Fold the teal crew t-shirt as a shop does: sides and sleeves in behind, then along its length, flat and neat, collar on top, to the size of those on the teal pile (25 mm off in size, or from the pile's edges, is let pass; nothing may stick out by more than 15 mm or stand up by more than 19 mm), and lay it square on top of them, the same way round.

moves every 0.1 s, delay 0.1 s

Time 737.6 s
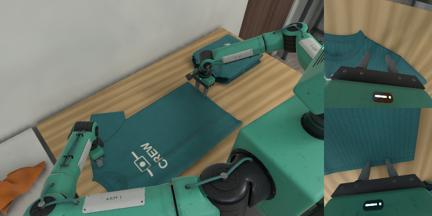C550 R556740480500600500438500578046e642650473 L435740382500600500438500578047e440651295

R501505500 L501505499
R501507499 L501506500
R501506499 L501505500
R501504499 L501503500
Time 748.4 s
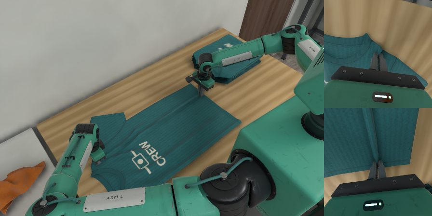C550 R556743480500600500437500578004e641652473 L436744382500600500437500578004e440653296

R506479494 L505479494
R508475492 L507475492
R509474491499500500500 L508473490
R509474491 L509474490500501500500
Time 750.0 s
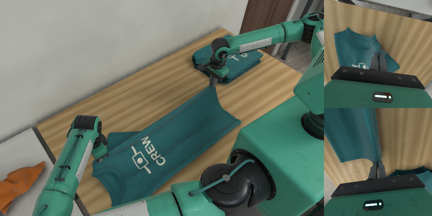C550 R566716469500600500437500578004e656639473 L444717370500600500438500578004e442644278

hold
hold
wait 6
R501497499 L501496500
R501495499e498495500 L502494499
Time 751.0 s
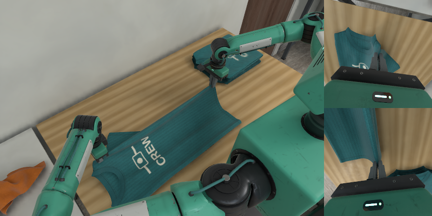C550 R566716469500600500437500578004e656639473 L444717370500600500438500578004e442644278

R503494498499500500500 L503493498
R504494496499500499500 L504493496499500499500
R506491494499500498500 L505490494498500499500
R507487492498500498500 L507487493498500499500
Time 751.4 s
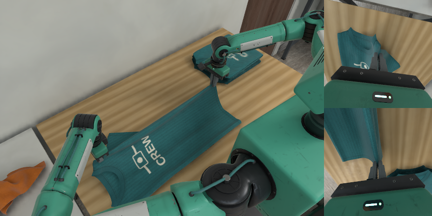C550 R567713467501600499437502578004e656637473 L445714369501600499438501578004e442643277

R509484490497500498500 L509484490497500498500
R511482488497500498500 L511481487497500497500
R513480486496500497500 L512480486496500497500
R513479485496500497500 L514480485496500497500
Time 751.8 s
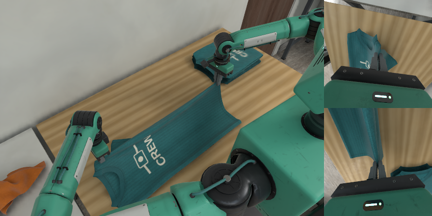C550 R570706463504600495437507578004e658635472 L449707364504600495438507578004e443642275

R513480484496500497500 L514480484496500497500
R515481483496500496500 L514480483496500497500
R515481483496500496500 L515481483496500497500
R515482483496500497500 L515482483496500496500
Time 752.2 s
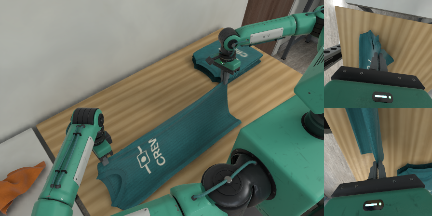C550 R575699457509599489438514577004e662631471 L454700358508599490439513578004e444640271

R516483482496500497500e508492498 L515483482495500496500
R516484482496500496500e506491498 L516483482495500497500
R516485481496500496500e506493498 L517485481496499497500
R517487480495500497500e507495497 L517486480496500497500
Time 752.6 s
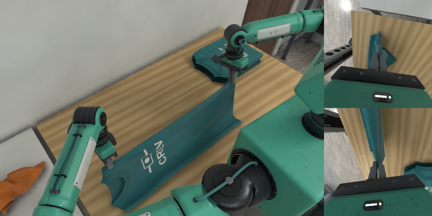C550 R582691448514598483439522576004e665628470 L461692350513598483439522576004e446639267

R517487480496500497500e509497498 L517487480496500497500
R518489479496500497500e508499498 L518489479496500496500
R518491479496500496500e507497498 L518490479496500496500
R518492479496500496500 L518492479496500497500
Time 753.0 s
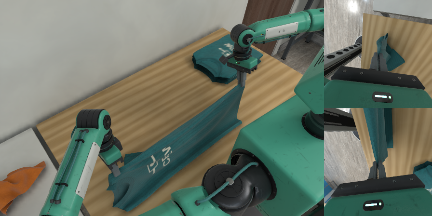C550 R589686439518596477440529575004e670626469 L468687341518596477440529575004e449639261

R517493480496500497500 L517494480496500497500
R516495481496500497500 L516495481496500497500
R514497483497500497500 L515496484496500497500
R512498486497500498500 L512497486497500498500
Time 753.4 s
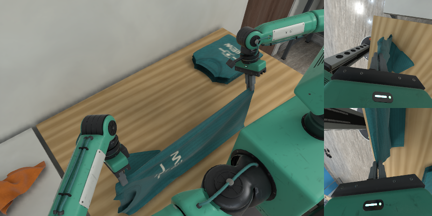C550 R596684431522594473441535573004e673626468 L474685333522594473442535573004e451639256

R509499490498500499500 L508499490498500499500
R506499493498500499500 L506499493499500499500
R504499496499500499500 L504499496
hold
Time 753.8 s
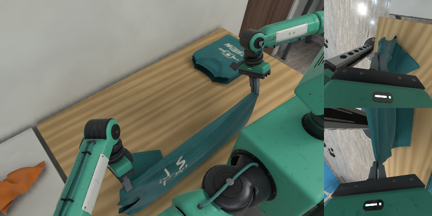C550 R599683427524592469442539572004e675626468 L478684328524592470442538572004e453639253

hold
hold
L502499499
hold
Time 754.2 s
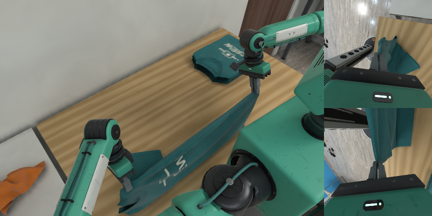C550 R599683427524592470442539572004e675626467 L478684328524592470443539572004e453639253

hold
hold
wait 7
R502501499 L501500500
R501502499 L500502500499500500500
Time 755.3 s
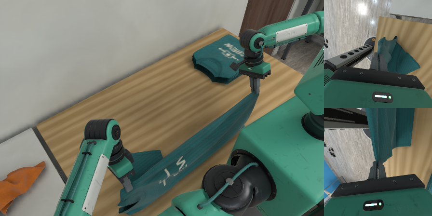C550 R599683427524592470442539572004e675626468 L478684328524592470443539572004e453639252

R499506502 L499506502
R497509505499500499500 L497509504499500499500
R494510508 L494509508
R491509512499500500500 L491508512499500499500
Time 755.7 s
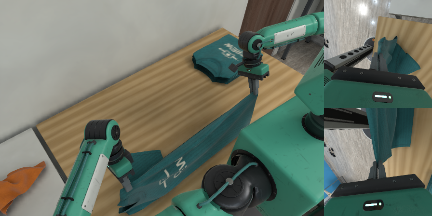C550 R599686427525592469443540572004e674628468 L477687329525592469443540572004e452639254

R490507514499500500500e491501503 L489506514
R489505515499500499500e487498503 L488504515499500500500
R489503515499500499500 L488503515499500499500e490500519
R489502515 L489502514499500499500e490498518
